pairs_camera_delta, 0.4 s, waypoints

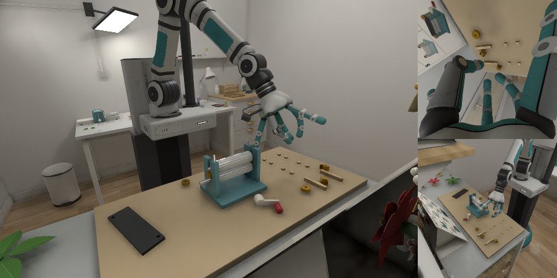R 252 -6 636, 46 88 -4, 66 -32 68, 33, tips 0 -24 147, 113 -36 129, 14 20 146, -15 20 147, -113 -37 129. Base. Camera 373, -6 -94 -34

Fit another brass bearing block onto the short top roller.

position x=+72 y=+31 z=+22 rotation rx=-4.0 ry=-38.2 rz=+7.0 grip=-1 thumb thumb_x=+0 thumb_y=+0 thumb_z=+0 index index_x=+0 index_y=+0 index_z=+0 middle middle_x=+0 middle_y=+0 middle_z=+0 ring ring_x=+0 ring_y=+0 ring_z=+0 little little_x=+0 little_y=+0 little_z=+1 | base forward=+0 left=+0 turn_left=+0.0
